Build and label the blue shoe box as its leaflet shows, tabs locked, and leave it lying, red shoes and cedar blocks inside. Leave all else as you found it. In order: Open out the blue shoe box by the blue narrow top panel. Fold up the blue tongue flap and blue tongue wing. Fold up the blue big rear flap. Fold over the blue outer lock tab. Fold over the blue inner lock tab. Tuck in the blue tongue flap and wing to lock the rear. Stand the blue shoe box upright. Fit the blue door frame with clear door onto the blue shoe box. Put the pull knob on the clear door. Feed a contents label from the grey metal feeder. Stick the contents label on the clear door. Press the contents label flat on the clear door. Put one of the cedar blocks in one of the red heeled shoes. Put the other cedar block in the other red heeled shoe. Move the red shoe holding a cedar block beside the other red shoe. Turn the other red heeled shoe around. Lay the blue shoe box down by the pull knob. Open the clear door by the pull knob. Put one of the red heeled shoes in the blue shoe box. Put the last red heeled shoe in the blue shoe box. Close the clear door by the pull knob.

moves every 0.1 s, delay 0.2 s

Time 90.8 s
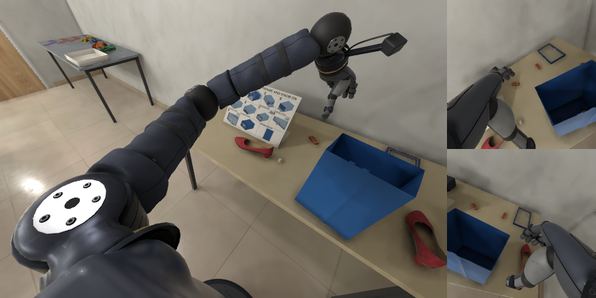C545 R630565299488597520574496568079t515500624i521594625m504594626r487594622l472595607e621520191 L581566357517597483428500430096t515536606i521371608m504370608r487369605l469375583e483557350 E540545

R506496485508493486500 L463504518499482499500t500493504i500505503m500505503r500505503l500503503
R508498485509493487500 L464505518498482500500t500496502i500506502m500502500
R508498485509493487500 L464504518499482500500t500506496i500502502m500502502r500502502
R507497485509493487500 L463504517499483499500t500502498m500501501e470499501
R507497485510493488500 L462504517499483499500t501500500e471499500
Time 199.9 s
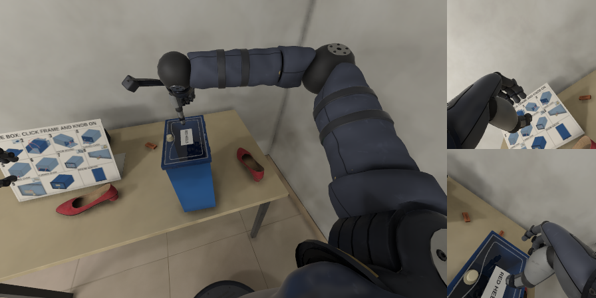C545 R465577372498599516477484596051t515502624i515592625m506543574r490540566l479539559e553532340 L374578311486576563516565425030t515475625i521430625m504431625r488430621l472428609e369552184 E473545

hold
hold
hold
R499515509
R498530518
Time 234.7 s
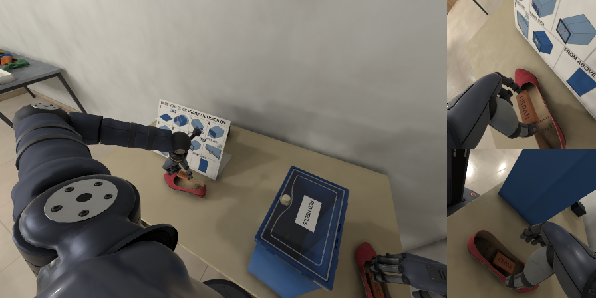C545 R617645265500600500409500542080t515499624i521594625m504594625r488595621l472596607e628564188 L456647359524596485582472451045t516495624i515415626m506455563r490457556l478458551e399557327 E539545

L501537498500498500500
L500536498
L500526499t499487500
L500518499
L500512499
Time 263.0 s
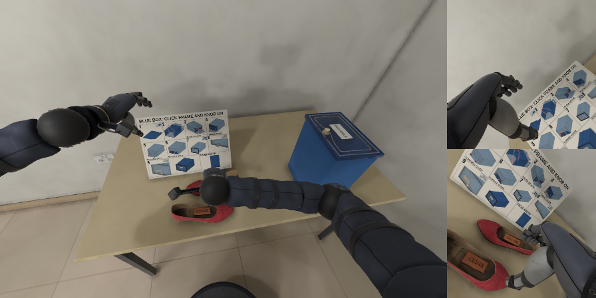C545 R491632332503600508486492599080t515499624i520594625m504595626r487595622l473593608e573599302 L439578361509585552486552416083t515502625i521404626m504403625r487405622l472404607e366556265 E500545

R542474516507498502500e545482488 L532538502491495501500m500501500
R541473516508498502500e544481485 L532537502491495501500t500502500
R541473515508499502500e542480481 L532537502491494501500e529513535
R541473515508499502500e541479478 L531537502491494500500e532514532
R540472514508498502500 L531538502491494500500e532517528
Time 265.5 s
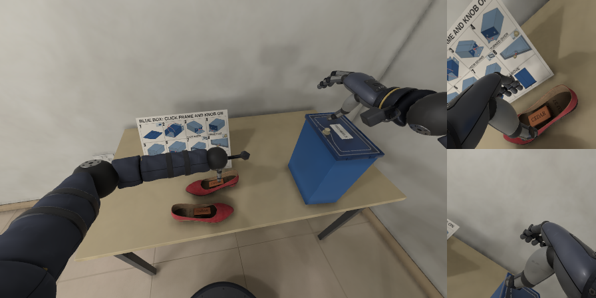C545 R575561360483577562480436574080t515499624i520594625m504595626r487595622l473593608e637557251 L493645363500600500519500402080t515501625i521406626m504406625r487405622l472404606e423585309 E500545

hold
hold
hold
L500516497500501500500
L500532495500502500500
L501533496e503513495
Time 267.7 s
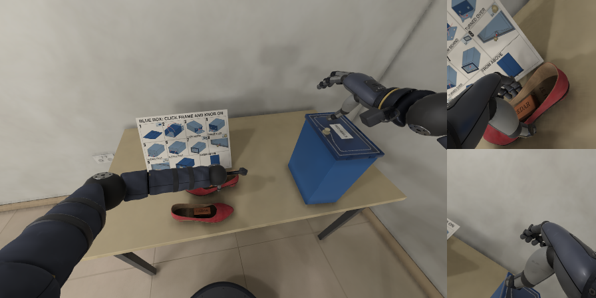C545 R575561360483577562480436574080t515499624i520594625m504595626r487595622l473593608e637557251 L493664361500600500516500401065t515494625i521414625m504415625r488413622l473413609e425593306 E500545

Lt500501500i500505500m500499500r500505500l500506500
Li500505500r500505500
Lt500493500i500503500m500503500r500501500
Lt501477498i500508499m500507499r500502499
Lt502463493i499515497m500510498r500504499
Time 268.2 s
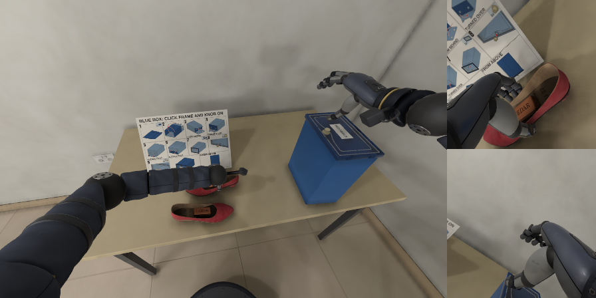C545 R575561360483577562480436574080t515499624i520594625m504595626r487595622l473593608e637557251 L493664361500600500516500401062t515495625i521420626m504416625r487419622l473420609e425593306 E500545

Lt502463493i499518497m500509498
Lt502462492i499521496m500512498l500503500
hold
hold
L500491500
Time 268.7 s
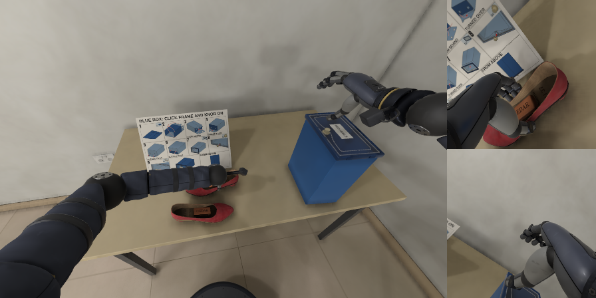C545 R575561360483577562480436574080t515499624i520594625m504595626r487595622l473593608e637557251 L493664361500600500516500401056t516490625i521420625m504418625r487418622l472422609e425593306 E500545

L500483500
L500478500
L500478499500501500500
L500478500500508500500t500463491e490485504
L500480500500515500500e485481504
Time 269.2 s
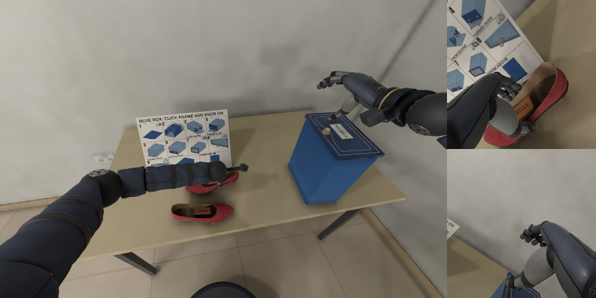C545 R575561360483577562480436574080t515499624i520594625m504595626r487595622l473593608e637557251 L493657361500600500516500401056t516490625i520420625m503418625r487419622l472424609e424591306 E500545

L499480500499518500500e483484502
L499480500499519500500e483486500
L500480500500519500500e484484500
L500480499500518500500e485483500
L500480499500518500500e486484500
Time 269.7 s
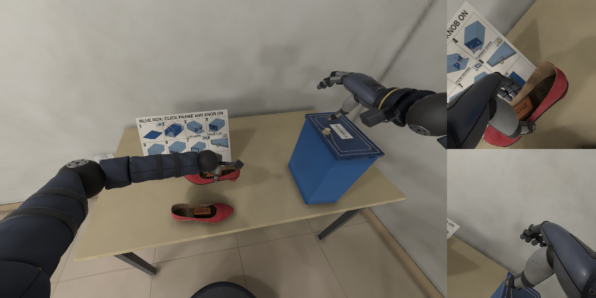C545 R575561360483577562480436574080t515499624i520594625m504595626r487595622l473593608e637557251 L493646361500600500487500401056t516490624i520420625m503418625r487419622l472424609e416583308 E500545

L499480499500518500500e486484499
L498480498500518500500e487483499
L498481496500519499500e487483498
L497482494500519500500t499463492m501513497
L496483491500518500500
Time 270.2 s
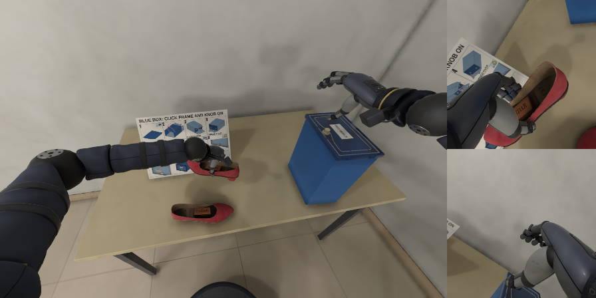C545 R575561360483577562480436574080t515499624i520594625m504595626r487595622l473593608e637557251 L493636360500600500453500412056t516490624i520420625m503418625r487418622l472424609e409574307 E500545

L494486488500518500500
L492489486500518500500
L492492484500518500500
L492495483500519500500
L491498483499519500500
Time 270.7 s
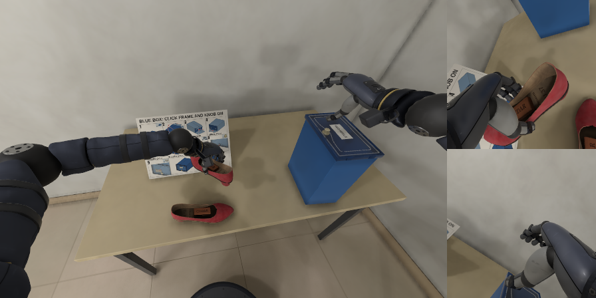C545 R575561360483577562480436574080t515499624i520594625m504595626r487595622l473593608e637557251 L490629354500600500426500433056t514490624i520420625m504418625r487418622l472424609e401567305 E500545

L491499483499518500500
L491499484500518500500
L490499484500519500500
L489499484500519500500
L487499487500519500500
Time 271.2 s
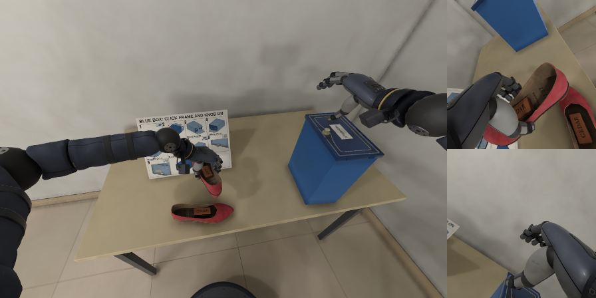C545 R575561360483577562480436574080t515499624i520594625m504595626r487595622l473593608e637557251 L485628345500600500407500463056t514490624i521420625m504418625r487418622l472424609e394565300 E500545

L485499491500519500500e493501494
L483500495500518500500e495500496
L482499500500518500500
L482499505500519500500
L483499508500519501500
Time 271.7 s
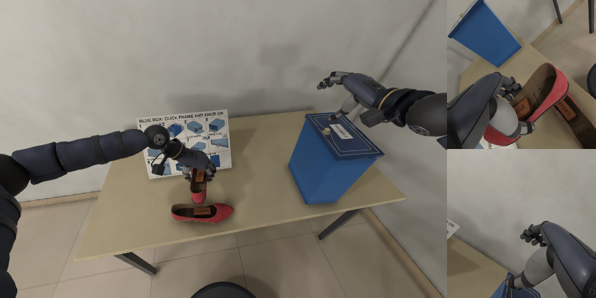C545 R575561360483577562480436574080t515499624i520594625m504595626r487595622l473593608e637557251 L477628340501600500400500498056t514490624i521420625m504418625r487418622l472424609e390566297 E500545

L485500510500519501500
L486499512500519500500
L486499513501518500500
L486501512501518500500
L486503512500518500500
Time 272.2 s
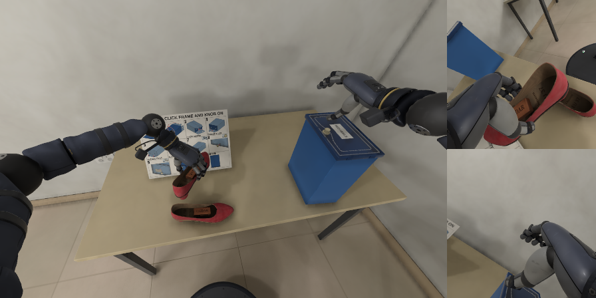C545 R575561360483577562480436574080t515499624i520594625m504595626r487595622l473593608e637557251 L468628345500600500406501533056t514490624i521420625m504418625r487418622l472424609e393568299 E500545

L487505511500519500500e518500512
L488508510500519501500e519499512
L491512508500518501500e520502511
L493515506501518500500
L495517504501519500500
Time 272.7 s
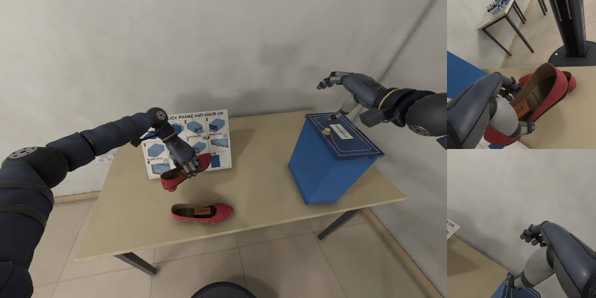C545 R575561360483577562480436574080t515499624i520594625m504595626r487595622l473593608e637557251 L461631351500600499423501564056t514490624i521420625m504418625r487418622l472424609e402569305 E500545

L497517502500519501500
L500518501500518501500t502463491i500521496
L501518500500518500500
L500518499500518500500
L500518499501518500500
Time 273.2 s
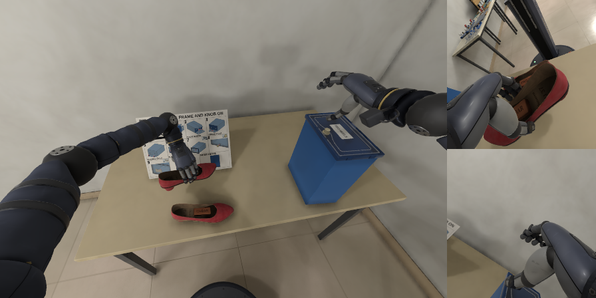C545 R575561360483577562480436574080t515499624i520594625m504595626r487595622l473593608e637557251 L459642353500600500450500587056t514490624i521420625m504418625r487418622l472424609e414574310 E500545

L500518500501519500500
L500516500500517500500
L500509500500510500500
hold
hold
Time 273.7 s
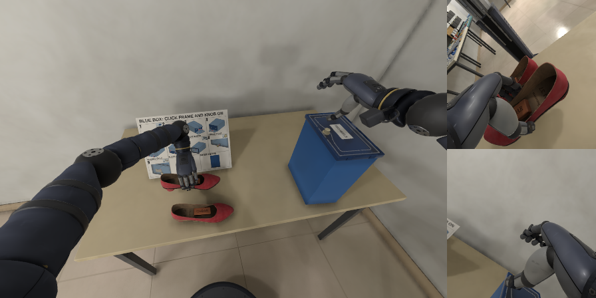C545 R575561360483577562480436574080t515499624i520594625m504595626r487595622l473593608e637557251 L459651353500600500481501598056t515490624i521420625m504418625r487418622l472424609e426578312 E500545

hold
L498521498502500498500e500507498
L497539497504500496500e501517495
L498534498503500497500e504516495
L499518500e506508498
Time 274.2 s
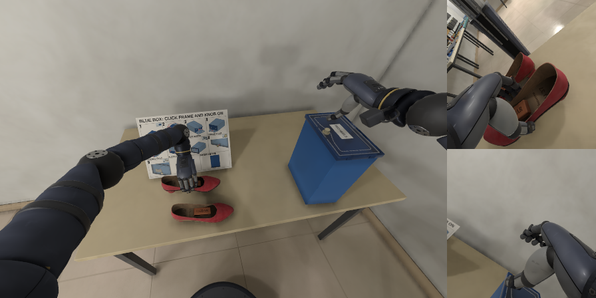C545 R575561360483577562480436574080t515499624i520594625m504595626r487595622l473593608e637557251 L458658353502600502482499598056t515490624i521420625m504418625r487418622l472424609e427579312 E500545

L500507499
hold
hold
hold
L500504500t501480498i500510499m500506499r500502500
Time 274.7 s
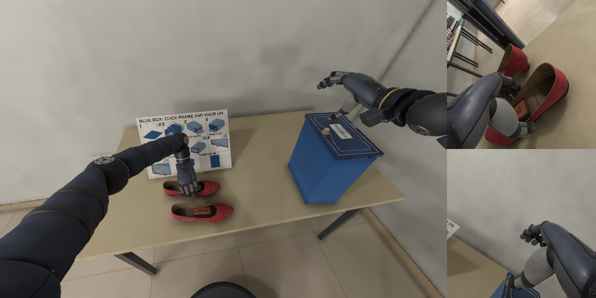C545 R575561360483577562480436574080t515499624i520594625m504595626r487595622l473593608e637557251 L458664353504600504482497598056t515491624i521421625m504419625r487419621l472424609e429584311 E500545

Lt499500500i500500501m500500501r500500501
Lt500501500i500499500m500499500r500498500l500498500
Lt500502500i500497500m500497500r500497500l500497500
Lt500502500i500496500m500496500r500496500l500495500
L499501499t500506500i500492500m500492500r500493500l500490500
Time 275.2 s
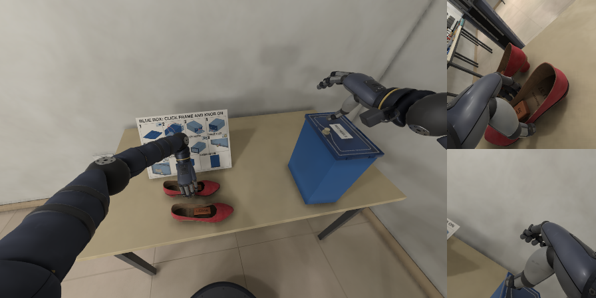C545 R575561360483577562480436574080t515499624i520594625m504595626r487595622l473593608e637557251 L458665353504600504482497598060t515494624i521419625m504418625r487417622l472422609e429584311 E500545

Lt500509500i500488500m500489500r500489500l500486498
Lt500506500m500492500
Lt500502500
Lt500499500
hold
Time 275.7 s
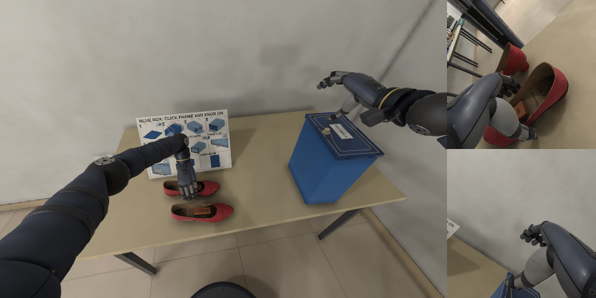C545 R575561360483577562480436574080t515499624i520594625m504595626r487595622l473593608e637557251 L458665352504600504482497598081t515502624i521406625m504406625r487405622l472407607e429584311 E500545

hold
L500488500
L500469500t500499500
L500456500
L500452500
L500463500e487479502
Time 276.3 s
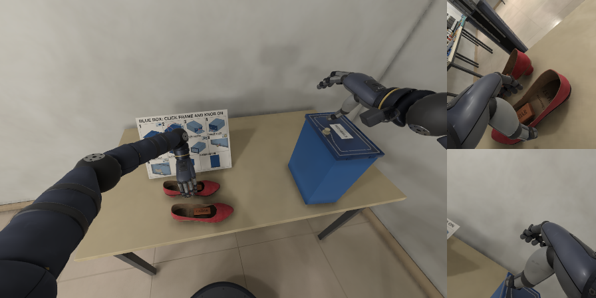C545 R575561360483577562480436574080t515499624i520594625m504595626r487595622l473593608e637557251 L458657352504600504482497598080t515501624i521406625m504406625r487405622l472407607e425581311 E500545

L500483500
L500497500
hold
hold
hold
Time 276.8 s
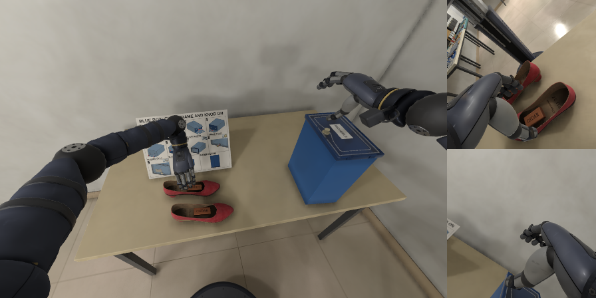C545 R575561360483577562480436574080t515499624i520594625m504595626r487595622l473593608e637557251 L458644352504600504482497598080t515501624i521406625m504406625r487405622l472406607e418573312 E500545

hold
Lt500501500i499498500m500506499r500502500
Lt500505500i497494500m500526491r500518497l501505502
Lt500509499i495491499m501541474r501545480l504531501
Lt500510499i495492498m502538459r503550456l507553481
Lm502523461r503531451l506545456
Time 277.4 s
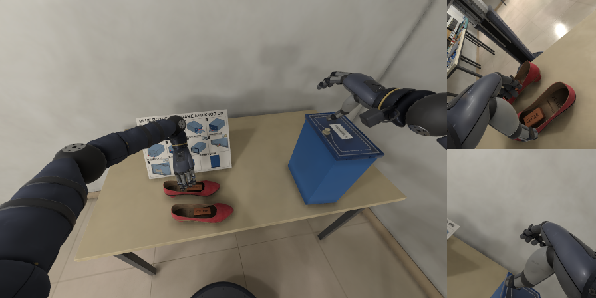C545 R575561360483577562480436574080t515499624i520594625m504595626r487595622l473593608e637557251 L458644352504600504482497598076t515504624i519401625m504424620r487418620l473410609e419573312 E500545

Lr502510471l503521456
Li500499500l500500475
Lm500501497r500500498l500499493
Lr500500495l500499496
hold
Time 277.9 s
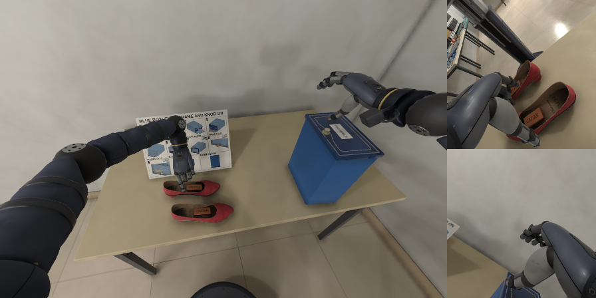C545 R575561360483577562480436574080t515499624i520594625m504595626r487595622l473593608e637557251 L458644352504600504482497598072t515512623i515394623m506456575r490460571l479461563e419573312 E500545

Lr500500498l500500498
L501499500500498500500t501492501i500504501r500500499
L505494502500492502500t501484502i500511502
L510490505499486503500t500485501i499512501
L513487506498483503500t500488500i500513500
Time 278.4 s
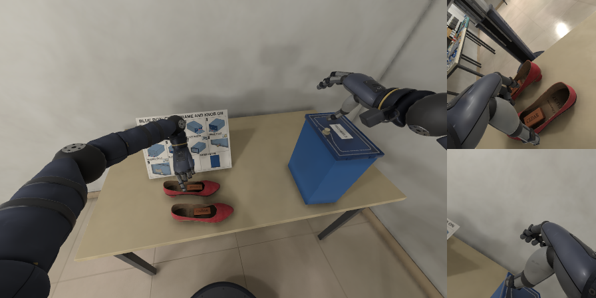C545 R575561360483577562480436574080t515499624i520594625m504595626r487595622l473593608e637557251 L459644353504600504479497598065t515507624i515397625m506457574r490460566l479461560e418573312 E500545

L513487506498483504500t500489500i500511500
L513488506498483504500t500487500i500512500
L512488505498482503500t500487500i500512500
L512487506498482503500t500490500i500512500
L512487507498483503500t500500499i500503500
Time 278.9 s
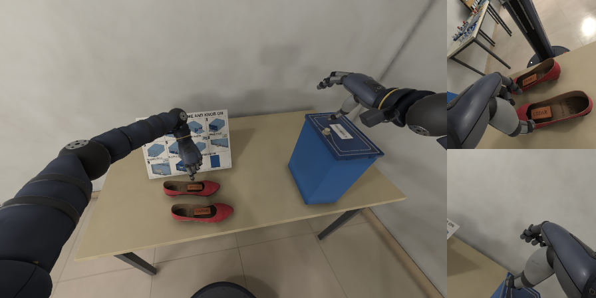C545 R575561360483577562480436574080t515499624i520594625m504595626r487595622l473593608e637557251 L465637356496600500449498586033t515486625i515418625m506457574r490460566l479461560e421572313 E500545

L512488506497483503500t500489498i501514498m500500498r500499498l500500498
L513488506497483503500t500498500i500504500m500499500r500499500l501500500e503493501
L512488506497483503500t500498500m500500501r500500501e503492502
L512488506497483502500t501492498i501509498m501500500r499500500l500499500e502494502
L511488506497482502500t500501500i500499500m500500501r500500501l499500500
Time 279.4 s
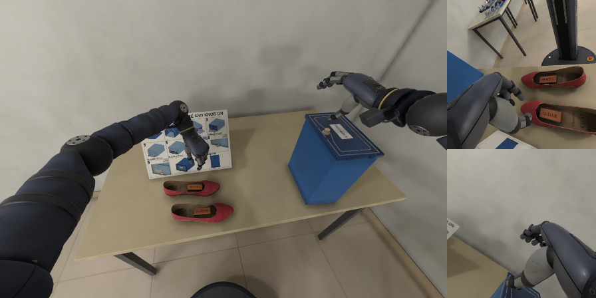C545 R575561360483577562480436574080t515499624i520594625m504595626r487595622l473593608e637557251 L472630359491599493424498565017t515476624i516431625m506456573r490459565l479461559e423569314 E500545

L511488506497482502500t500502501l500500501
L511487507496483501500i499494501l500500501
L512487507496483501500
L512488506496483501500
L511488506496483501500
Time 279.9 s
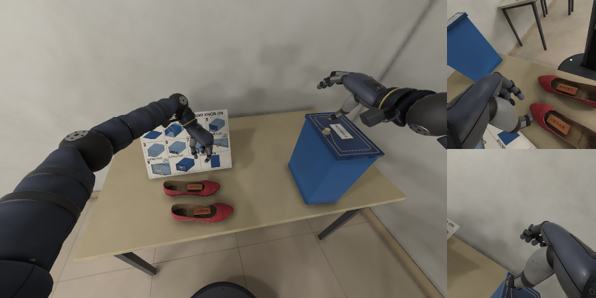C545 R575561360483577562480436574080t515499624i520594625m504595626r487595622l473593608e637557251 L478623362491598482407498536018t515477624i515430625m506456575r490460567l478461560e424567315 E500545

L511488506496482501500
L511488506496482500500e496491501
L511488506496483500500e496491500
L511487506497483500500
L511488506497483499500
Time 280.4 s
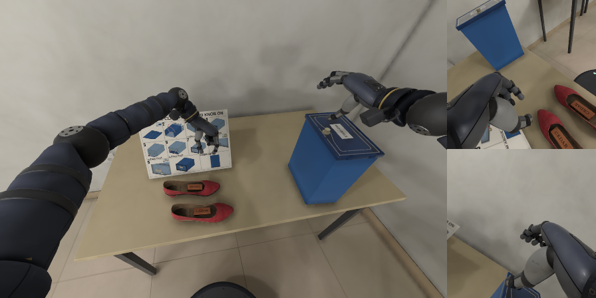C545 R575561360483577562480436574080t515499624i520594625m504595626r487595622l473593608e637557251 L485616365497596472400498503019t515477625i515430625m506456575r490460567l478461560e424564315 E500545

L510488506496483499500
L510488506496482499500
L511487506496482498500
L511488506496483498500
L510488505496483498500
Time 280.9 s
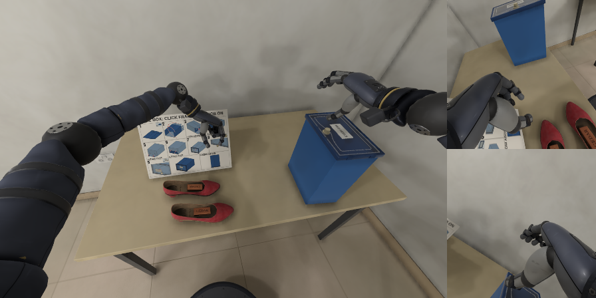C545 R575561360483577562480436574080t515499624i520594625m504595626r487595622l473593608e637557251 L492609368509594466404498470019t515477625i515430625m506456575r490460567l478461560e421561315 E500545

L510488505497483498500
L510488505497482498500e492490498
L511488505497482497500e493487499
Re500499500 L510488505497483497500e494489499
L510488505497483497500e494491498
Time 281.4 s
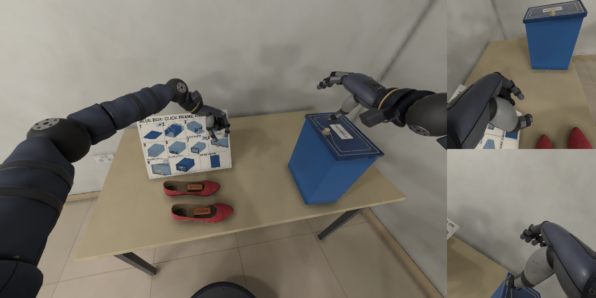C545 R575561360483577562480436574080t515499624i520594625m504595626r487595622l473593608e637557251 L498603371524591465419499441019t515477625i515430625m506456575r490460567l478461560e417558314 E500545

L511487505497482497500e495488498
L510488504497482497500e496485498
L510488505498483496500e497483498
L511488505498483496500
L511488505498482497500
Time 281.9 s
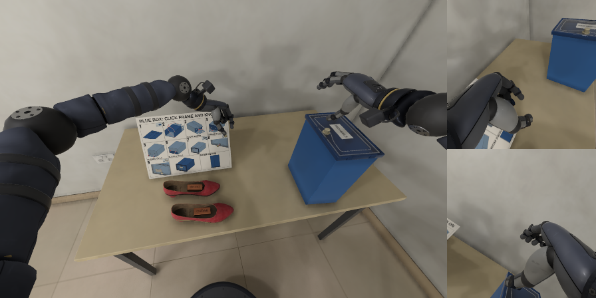C545 R575561360483577562480436574080t515499624i520594625m504595626r487595622l473593608e637556251 L505596374540587471443499418019t515477625i515430625m506456575r490460567l478461560e414550313 E500545

L511488504498482497500
L511487504499482496500
L511488504499482496500
L511488504499482496500
L511488504499482496500e519466496
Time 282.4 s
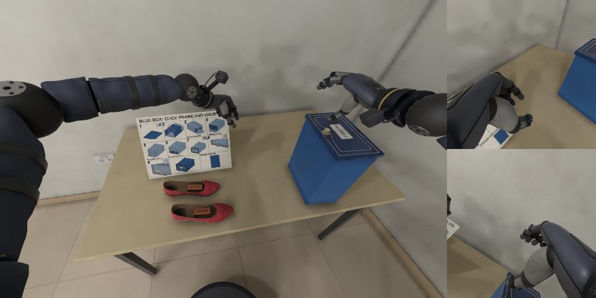C545 R575561360483577562480436574080t515499624i520594625m504595626r487595622l473593608e637556251 L511589378554583485474499404019t515477625i515430625m506456575r490460567l478461560e416539312 E500545

L511488503500483495500
L512487503500483495500
L512488504500482496500
L511488504500481496500
L512488504501482495500
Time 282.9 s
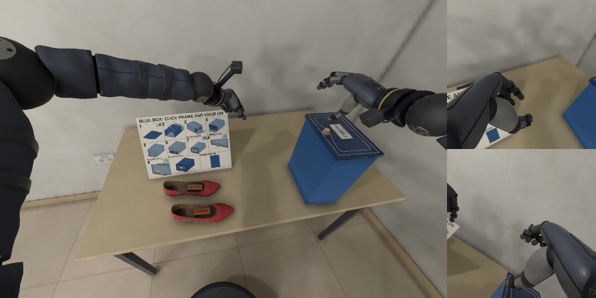C545 R575561360483577562480436574080t515499624i520594625m504595626r487595622l473593608e637556251 L518583380562578503506500400019t515477625i515430625m506456575r490460567l478461560e425523310 E500545

L512488504501482495500e514503504
L512488504501482496500e517504504
L512487504502482496500e519504504
L512488503502484496500e518507505
L507494501501490498500e511506503
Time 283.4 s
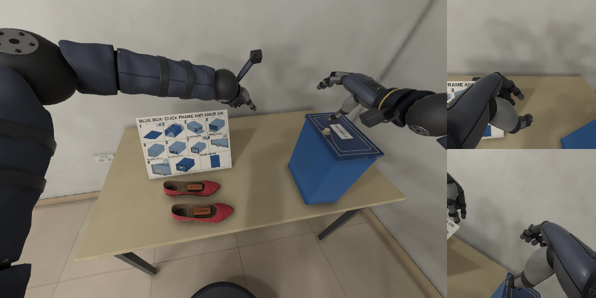C545 R575561360483577562480436574080t515499624i520594625m504595626r487595622l473593608e637556251 L524576384563573527539500408019t515477625i515430625m506456575r490460567l478461560e434522311 E500545

hold
hold
L499499500
B500500499
B500500491
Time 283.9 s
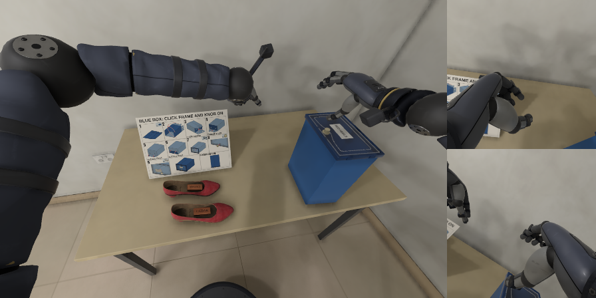C545 R575561360483577562480436574080t515499624i520594625m504595626r487595622l473593608e637556251 L527573384561571536550500414019t515477625i515430625m506456575r490460567l478461560e439524312 E500545

B500500475
R502500499 B500500458
L503500499 B500500444
R503500498 L504500499 B500500437
B500500434
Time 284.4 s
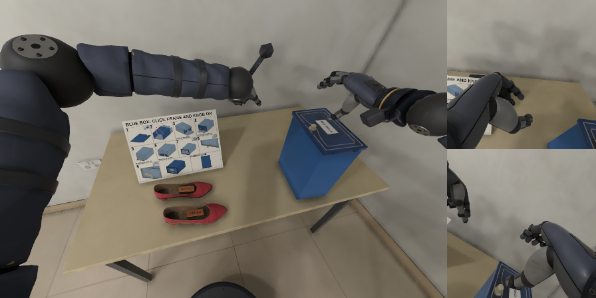C545 R575561360484577562480436574080t515499624i520594625m504595626r487595622l473593608e637556253 L527573384561571535550500413019t515477625i515430625m506456575r490460567l478461560e437523311 E500545

L500499499 B500500437
B500500445
B500500458
L498500500 B500500474
R498500501 L497500501 B500500490
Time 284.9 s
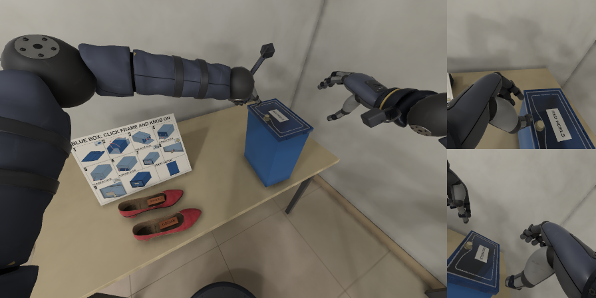C545 R575561360483577562480436574080t515499624i520594625m504595626r487595622l473593608e637556253 L527573384561571535550500413019t515477625i515430625m506456575r490460567l478461560e437524311 E500545

R497500502 L496500501
L497500501500500499500
L499500500
hold
L501500499
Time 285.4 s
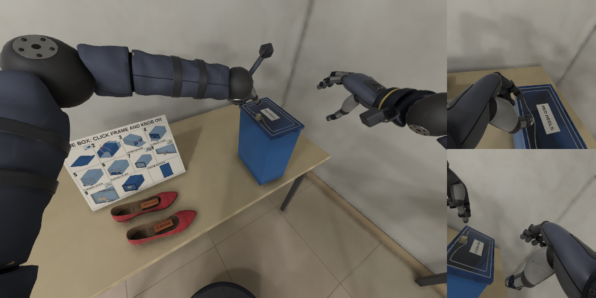C545 R575561360483577562480436574080t515499624i520594625m504595626r487595622l473593608e638556251 L527573384561571535550500414019t515477625i515430625m506456575r490460567l478461560e439524312 E500545

hold
hold
hold
hold
hold
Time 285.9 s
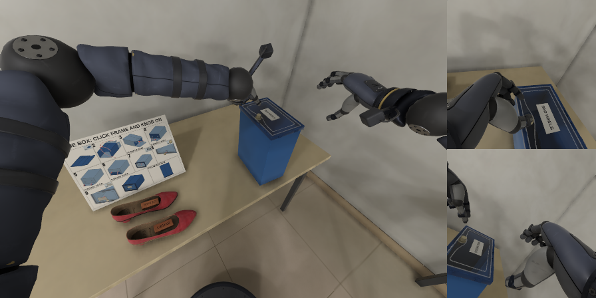C545 R575561360483577562480436574080t515499624i520594625m504595626r487595622l473593608e637556251 L527573384561570535550500413019t515477625i515430625m506456575r490460567l478461560e439524312 E500545

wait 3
L498515501
L496527501500499500500e495524508
L497521501e495522507
hold
hold
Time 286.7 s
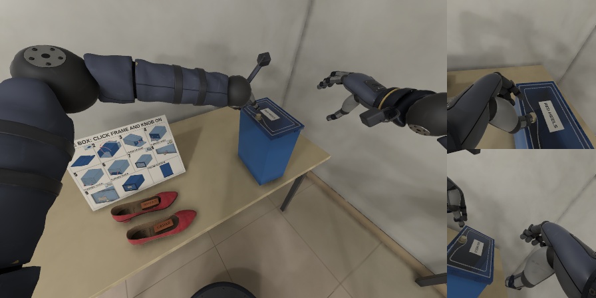C545 R575561360483577562480436574080t515499624i520594625m504595626r487595622l473593608e637556251 L526579385561571536551500414019t515477625i515430625m506456575r490460567l478461560e437529314 E500545

hold
L500500499
hold
L505508502500501500500
L515522504500503500500
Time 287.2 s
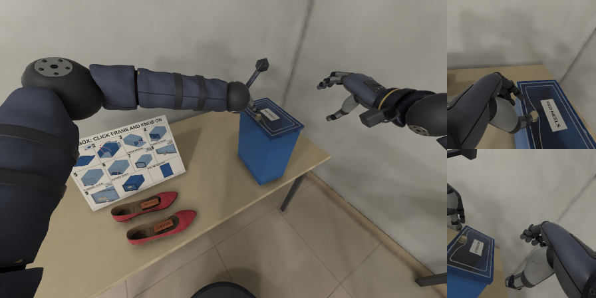C545 R575561360483577562480436574080t515499624i520594625m504595626r487595622l473593608e637556251 L526581385561570536551500414019t515477625i515430625m506456575r490460567l478461560e437531315 E500545

L519526505
L514518505500501500500
L507508503
hold
hold
